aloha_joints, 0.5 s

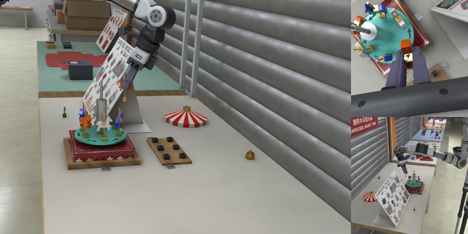R joints -34 112 111 87 57 95 -20, 721 -22 200, -38 17 -91, 40 92 0, 11. Torso joints 678. Base. Camera 491 -1216 509, 29 90 -31, 96 -29 7
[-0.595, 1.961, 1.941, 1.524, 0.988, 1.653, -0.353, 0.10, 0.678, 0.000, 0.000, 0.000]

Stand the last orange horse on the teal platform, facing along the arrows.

[-0.571, 1.939, 1.950, 1.723, 1.198, 1.603, -0.058, 0.00, 0.678, 0.000, 0.000, 0.000]
